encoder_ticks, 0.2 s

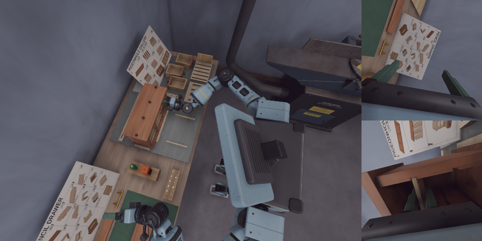R joints 97 49 -106 98 -29 -57 29, 676 -279 153, 100 0 0, 0 0 -100, 17. L joints 109 63 -72 114 39 -81 -23, 598 382 342, 84 28 -46, 43 15 89, 110. Torso joints 462. Base. Camera 338 213 1182, 13 -36 -92, -96 -28 -3
3154,2606,842,3167,1715,1403,2374,17,3291,2770,1226,3350,2497,1127,1785,110,462,0,0,2048

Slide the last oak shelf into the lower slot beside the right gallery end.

3150,2618,842,3193,1713,1390,2367,17,3292,2770,1226,3351,2497,1127,1785,110,462,0,0,2048
